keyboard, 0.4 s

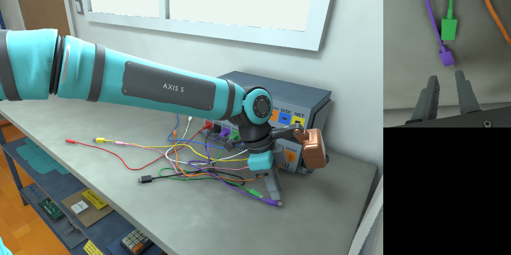R 211 417 475, 38 91 -17, 41 0 91, 24. Base. Camera 465, 1 46 89, 100 -1 0

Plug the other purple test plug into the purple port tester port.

> f23 w2 q1
